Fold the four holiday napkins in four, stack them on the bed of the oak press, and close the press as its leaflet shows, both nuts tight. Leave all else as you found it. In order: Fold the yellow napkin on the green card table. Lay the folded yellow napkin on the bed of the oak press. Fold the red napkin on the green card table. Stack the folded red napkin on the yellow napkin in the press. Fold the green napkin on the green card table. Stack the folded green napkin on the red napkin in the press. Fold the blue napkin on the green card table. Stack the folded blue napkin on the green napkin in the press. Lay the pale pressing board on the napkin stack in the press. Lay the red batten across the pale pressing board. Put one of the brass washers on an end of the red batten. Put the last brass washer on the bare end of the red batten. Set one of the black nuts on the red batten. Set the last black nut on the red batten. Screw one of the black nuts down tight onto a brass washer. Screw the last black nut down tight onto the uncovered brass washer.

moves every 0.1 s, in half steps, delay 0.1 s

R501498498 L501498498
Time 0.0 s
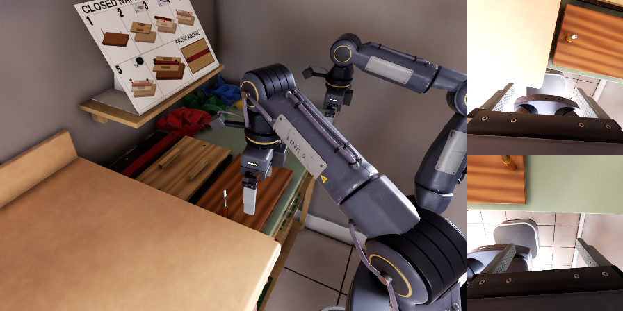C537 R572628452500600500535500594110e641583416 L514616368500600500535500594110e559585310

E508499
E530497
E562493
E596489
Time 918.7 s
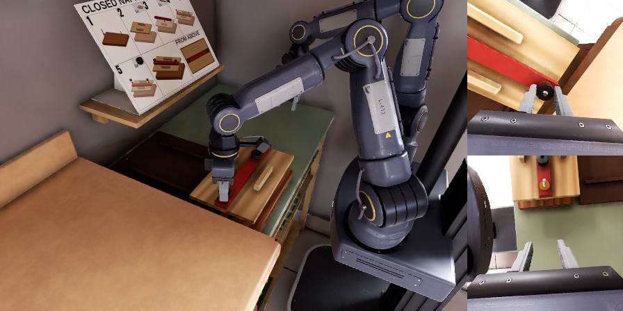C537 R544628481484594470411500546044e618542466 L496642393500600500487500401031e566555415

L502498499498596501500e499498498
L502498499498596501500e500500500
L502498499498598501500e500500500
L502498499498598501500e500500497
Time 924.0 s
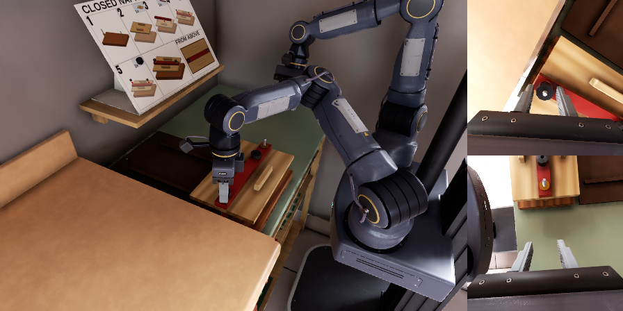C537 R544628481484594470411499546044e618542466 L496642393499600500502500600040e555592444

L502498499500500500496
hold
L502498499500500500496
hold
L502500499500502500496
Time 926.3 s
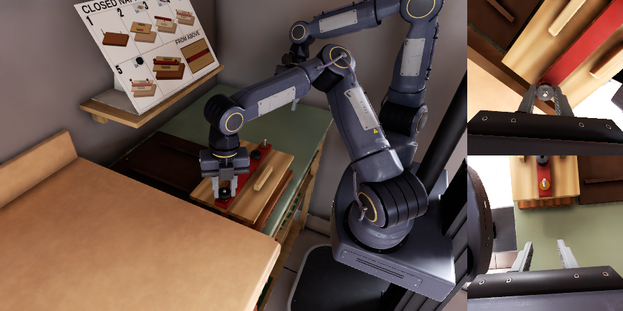C537 R544628481484594470411500546044e618542466 L496643393500600500600500508031e561574436

hold
hold
L502498499500544500500
L502498499500588500500
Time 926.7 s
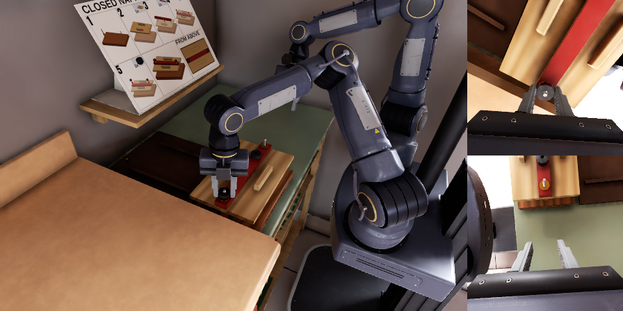C537 R544628481484594470411500546044e618542466 L496643393500600500600500497031e561573435

L502498499500608500500
L502498499500610500500
L502498499500610500500
L502498499500604500500
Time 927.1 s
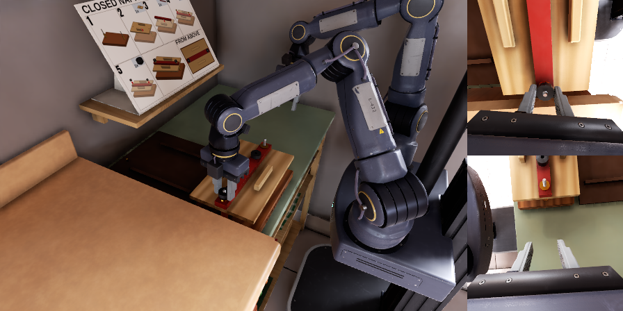C537 R544628481484594470411500546044e618542466 L496643393500600500574500433031e564564427

L502498499500568500500
hold
hold
hold
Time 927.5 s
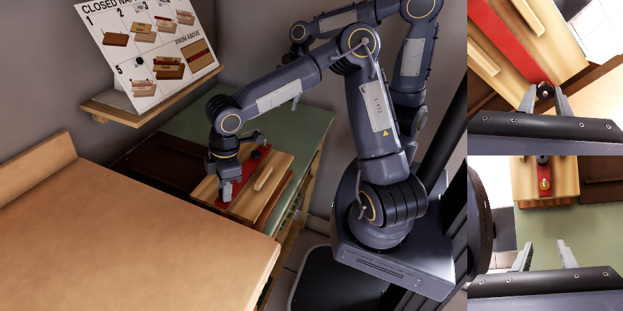C537 R544628481484594470411500546044e618542466 L496643393500600500533500406031e565559421

L502498499500534500500
L502498499500570500500
L502498499500586500500
L502498499500588500500e501488479
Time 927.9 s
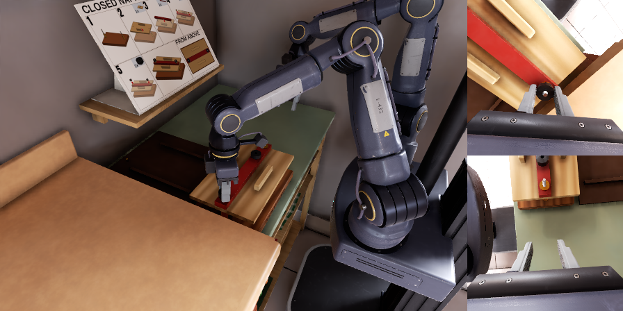C537 R544628481484594470411500546044e618542466 L496643393500600500510500400031e565556417

L502498499500586500500e500502503
L502498499498580501500e500500500
L502498499498552501500
L502498499500520500500
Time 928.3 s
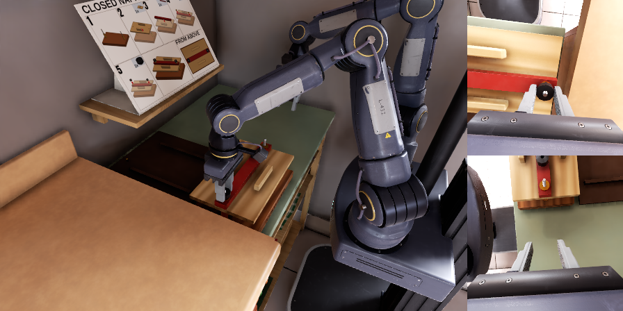C537 R544628481484594470411500546044e618542466 L496643393500600500450500413031e565554414

hold
hold
L502498499500534500500e499506511
L502498499500570500500e498508514
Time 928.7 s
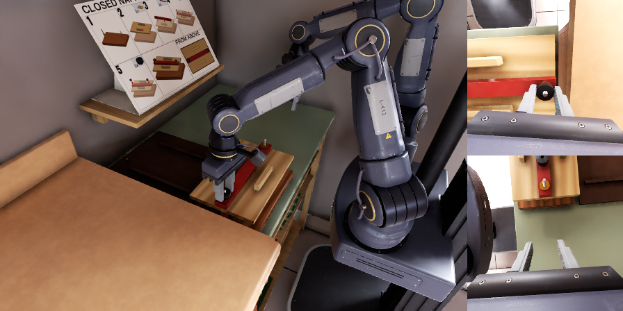C537 R544628481484594470411500546044e618542466 L496643393500600500442500418031e566554413

L502498499498586501500e499504506
L502498499498586501500e500500500
L502498499498588501500e500500500
L502498499498582501500e499500498
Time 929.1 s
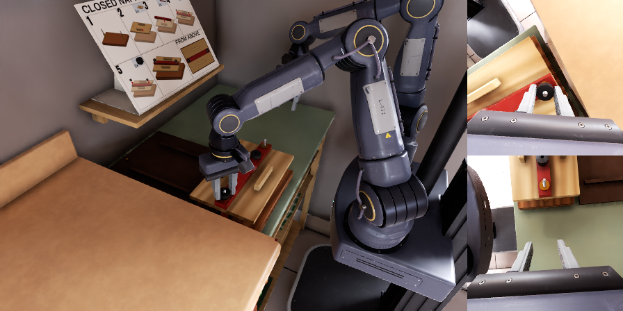C537 R544628481484594470411500546044e618542466 L496643393500600500408500461031e565554414

L502498499500552500500
hold
hold
hold
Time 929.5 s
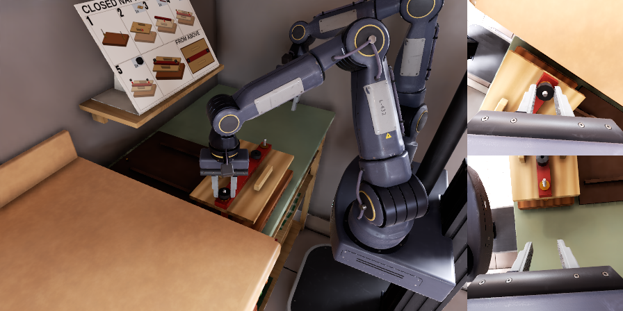C537 R544628481484594470411500546044e618542466 L496643393500600500400500499031e565554413

L502498499500534500500e501504507
L502498499500570500500e500506510
L502498499498586501500e499500498
L502498499498586501500
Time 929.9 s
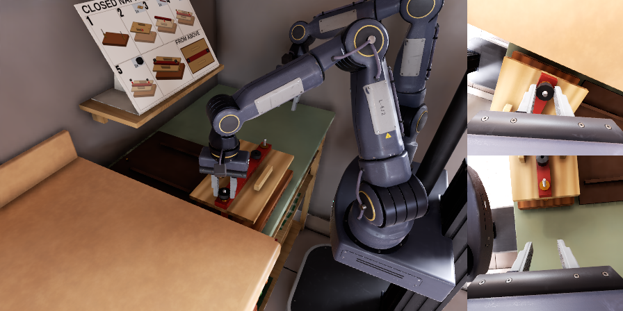C537 R544628481484594470411500546044e618542466 L496643393500600500403500524031e565554414

L502498499500586500500
L502498499500580500500e500480457
L502498499500552500500
L502498499500520500500
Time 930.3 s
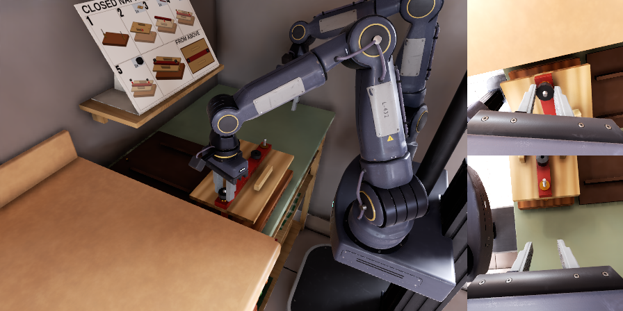C537 R544628481484594470411499546044e618542466 L496643393500600500434500575031e566551407

hold
hold
L502498499500500500510
L502498499500500500509
hold
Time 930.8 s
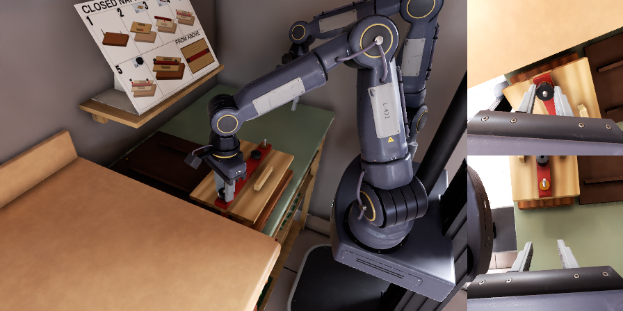C537 R544628481484594470411500546044e618542466 L496643393500600500441500581031e566550406

hold
hold
hold
L501500502500476500500
L503500500500436500500
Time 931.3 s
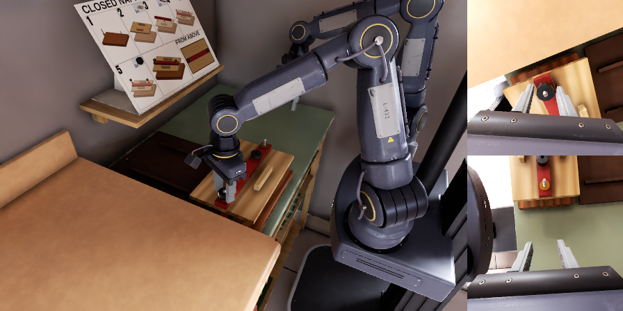C537 R544628481484594470411500546044e618542466 L496643393500600500441500581040e566550406

L503498500500408500500
L502498499501400502500e497532558
L502498499501396502500
L502500499500396500500
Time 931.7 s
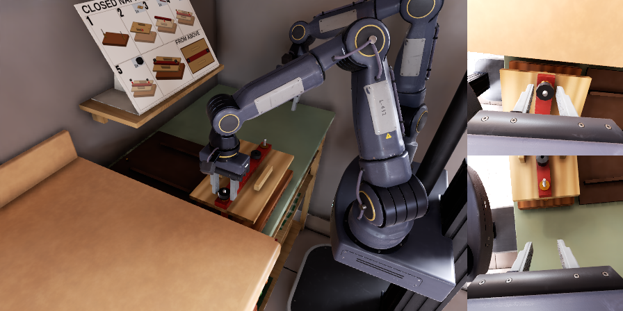C537 R544628481484594470411499546044e618542466 L496643393500600500407500536040e566555415

L502500499502396499500
L502500499501398502500e490542549
L502498499501396502500
L502498499500396500500
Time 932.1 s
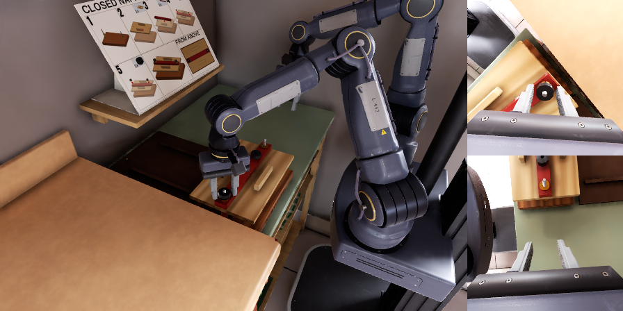C537 R544628481484594470411500546044e618542466 L496643393500600500407500462040e564563426

L502498499502398499500e487546538
L502500499500396500500
L502500499500398500500
L502498499500398500500
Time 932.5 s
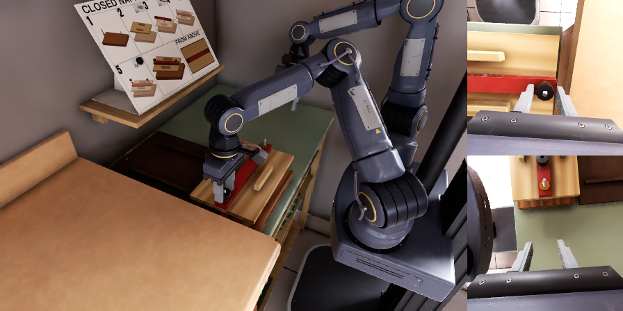C537 R544628481484594470411500546044e618542466 L496643393500600500459500409040e562572434

L502498499501396502500e484546528
L502500499501398502500
L502500499502398499500
L502500499502398499500e482540516
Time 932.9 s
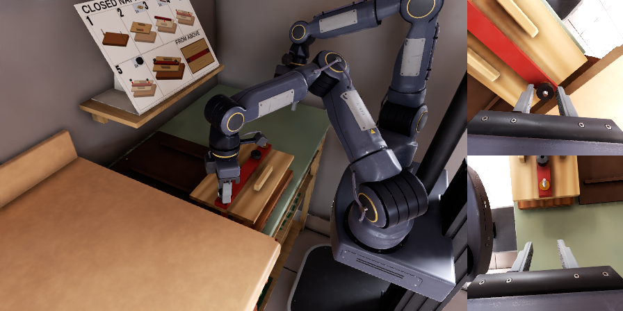C537 R544628481484594470411499546044e618542466 L496643393499600500532500405040e559581440

L502498499500396500500
L503500500500396500500
L502500499500396500500e484540512
L502498499501398502500e491520505
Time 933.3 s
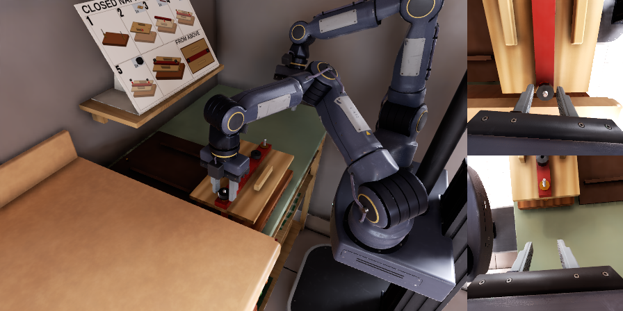C537 R544628481484594470411500546044e618542466 L496643393500600500588500453040e556589443

L502498499501396502500
L503498498502396499500e497502500
L502500499502396499500e499498498
L502500499500398500500e500494497
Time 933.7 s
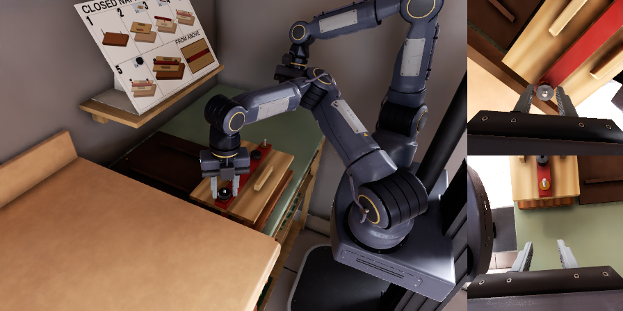C537 R544628481484594470411500546044e618542466 L496643393499600500597501526040e555593444

L502500499500398500500e502496499
L502498499501396502500
L502498499501396502500e500500500
L502500499502398499500
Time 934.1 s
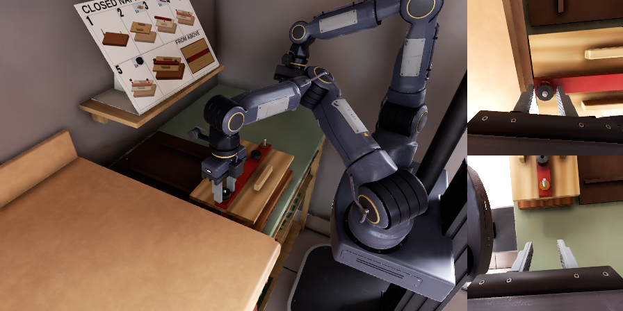C537 R544628481484594470411500546044e618542466 L496643393499600500552500585040e555593444

L502498499502418499500
L502498499500458500500
hold
hold
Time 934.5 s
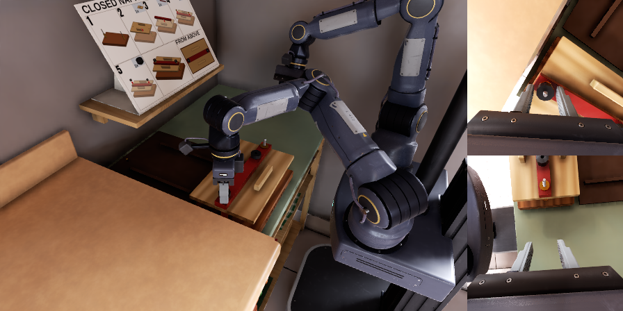C537 R544628481484594470411500546044e618542466 L496643393500600500500500600040e554594444

L502500499500502500496
hold
L502500499500500500496
hold
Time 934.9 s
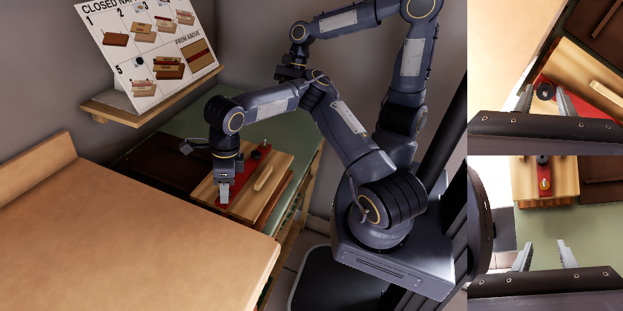C537 R544628481484594470411500546044e618542466 L496643393500600500500500600040e554594445

hold
L502498499500500500496
hold
L500498500500500500496
hold
L502498499501500502496
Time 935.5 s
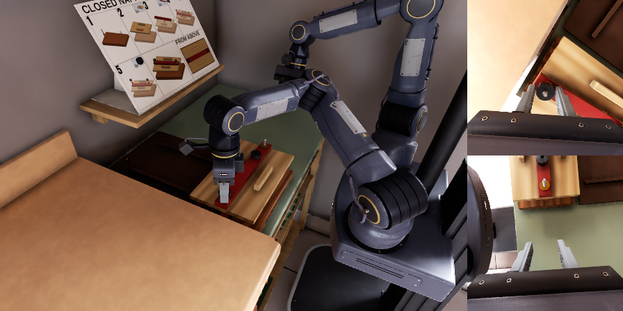C537 R544628481484594470411500546044e618542466 L496643393500600500500500600032e554594445

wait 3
L502498499500500500496
hold
L502498499500500500505
hold
L502498499500524500500
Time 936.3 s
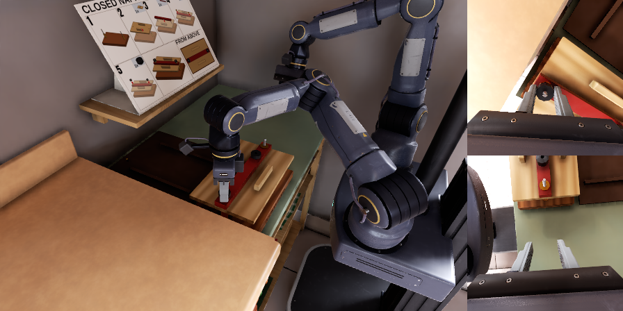C537 R544628481484594470411500546044e618542466 L496643393499600500500500600031e554594445

L502498499500566500500
L502498499500598500500
L502498499500608500500e511466489
L502498499498588501500
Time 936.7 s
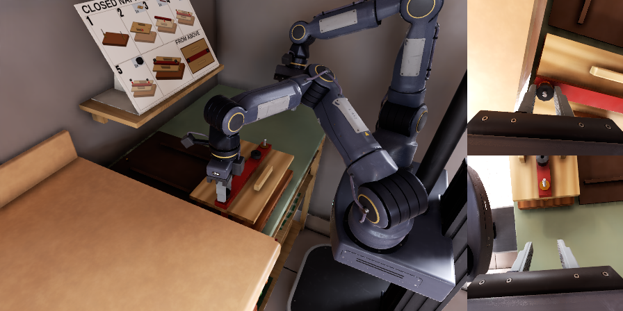C537 R544628481484594470411500546044e618542466 L496643393499600500539500592031e556589443

L502498499498544501500
hold
hold
L502498499500544500500
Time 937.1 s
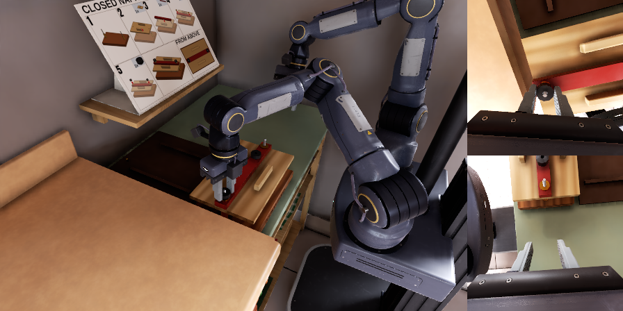C537 R544628481484594470411500546044e618542466 L496643393500600500572500570031e557586442

L502498499498588501500
L502498499498608501500
L502498499498604501500
L502498499500566500500
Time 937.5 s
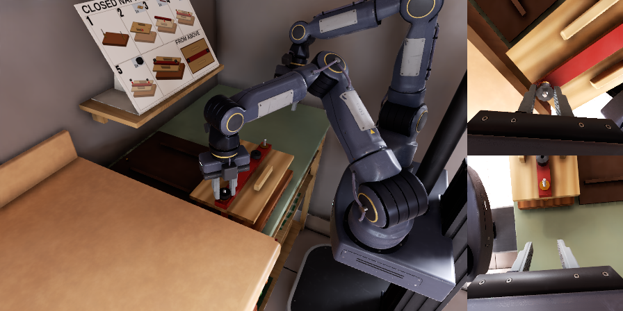C537 R544628481484594470411500546044e618542466 L496643393500600500597500526031e559580439

hold
hold
hold
L502498499500544500500e502490493
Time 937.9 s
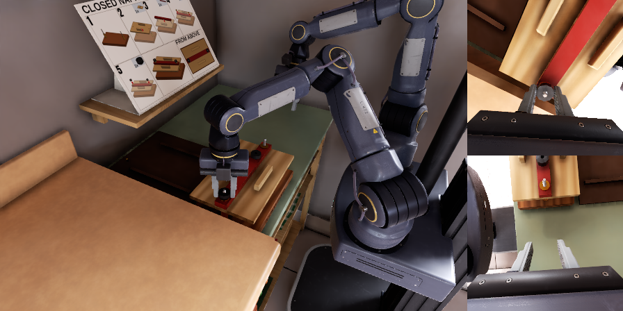C537 R544628481484594470411500546044e618542466 L496643393500600500600500497031e560576437

L502498499500588500500
L502498499498608501500
L502498499498602501500
L502498499500566500500
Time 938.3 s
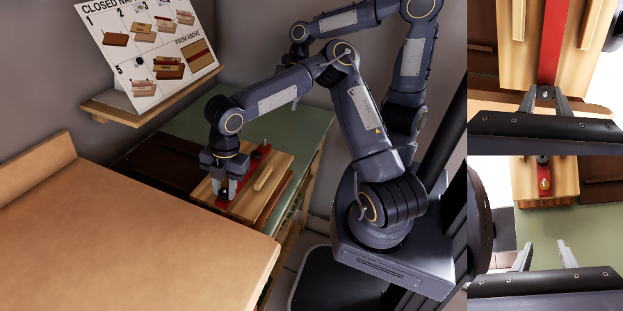C537 R544628481484594470411500546044e618542466 L496643393500600500586500449031e562571433

hold
L502498499500504500500
hold
L502498499500508500500
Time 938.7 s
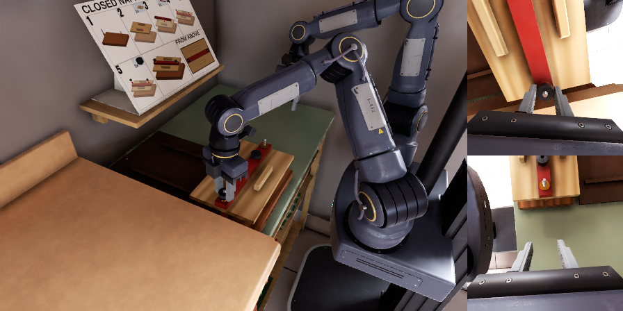C537 R544628481484594470411500546044e618542466 L496643393499600500568500426031e563567430

L502498499500544500500
L502498499500584500500
L502498499500606500500
L502498499500604500500
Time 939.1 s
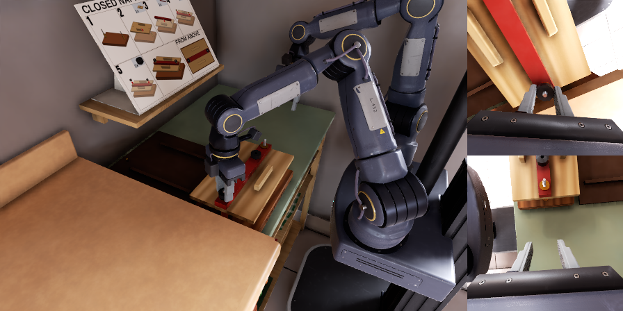C537 R544628481484594470411500546044e618542466 L496643393500600500543500410031e564563426

L502498499500568500505
L502498499500526500500
hold
L502498499500500500505
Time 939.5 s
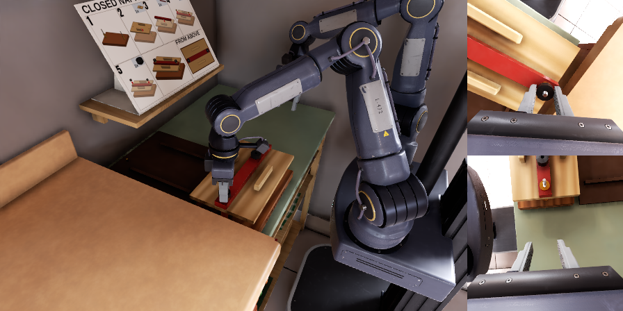C537 R544628481484594470411500546044e618542466 L496643393500600500495500400031e565558419

hold
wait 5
L502498499500510500500
L502498499500516500500
L502498499501512502500
